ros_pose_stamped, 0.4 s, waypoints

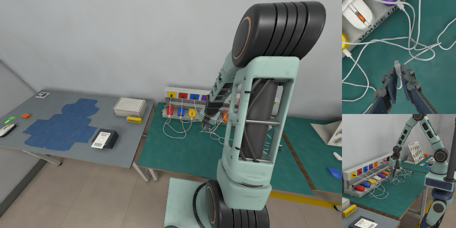R 461 -19 125, 15 -7 -99, -44 -90 0, 11. Base. Camera -3 145 770, 64 9 -76, 14 -99 0
pose: {position: {x: 0.4606, y: -0.0193, z: 0.1250}, orientation: {x: 0.970, y: -0.227, z: 0.082, w: 0.017}}
gripper: {position: 0.0108}
base: {forward: 0.0000, left: 0.0000, turn_left: 0.000}

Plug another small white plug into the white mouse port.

pose: {position: {x: 0.5305, y: -0.0212, z: 0.1220}, orientation: {x: 0.995, y: -0.038, z: 0.089, w: -0.002}}
gripper: {position: 0.0058}
base: {forward: 0.0001, left: 0.0000, turn_left: 0.000}
